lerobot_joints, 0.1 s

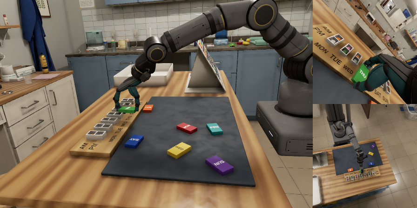R joints -24 42 -13 71 -12 36 32, 643 133 64, -1 -1 -100, 99 -14 -1, 52, tips 13 10 105, 20 76 107, 5 74 105. Torso joints 503. Base. Camera 418 821 332, 17 -92 -34, -99 -16 -6
{"j1.pos": -24.1, "j2.pos": 41.8, "j3.pos": -12.9, "j4.pos": 70.9, "j5.pos": -11.5, "j6.pos": 35.6, "j7.pos": 32.3, "grip.pos": 65, "thumb_x.pos": 12.8, "thumb_y.pos": 9.8, "thumb_z.pos": 104.6, "index_x.pos": 19.6, "index_y.pos": 75.5, "index_z.pos": 106.9, "middle_x.pos": 4.8, "middle_y.pos": 74.1, "middle_z.pos": 105.2, "t1.pos": 502.6, "forward.pos": 0.0, "left.pos": 0.0, "turn_left.pos": 0.0}

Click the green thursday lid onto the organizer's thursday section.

{"j1.pos": -11.7, "j2.pos": 53.9, "j3.pos": -2.8, "j4.pos": 50.9, "j5.pos": -6.2, "j6.pos": 39.2, "j7.pos": 14.0, "grip.pos": 46, "thumb_x.pos": 12.9, "thumb_y.pos": 36.0, "thumb_z.pos": 99.6, "index_x.pos": 19.3, "index_y.pos": 69.2, "index_z.pos": 107.3, "middle_x.pos": 4.7, "middle_y.pos": 53.8, "middle_z.pos": 101.1, "t1.pos": 502.6, "forward.pos": 0.0, "left.pos": -0.2, "turn_left.pos": 0.0}
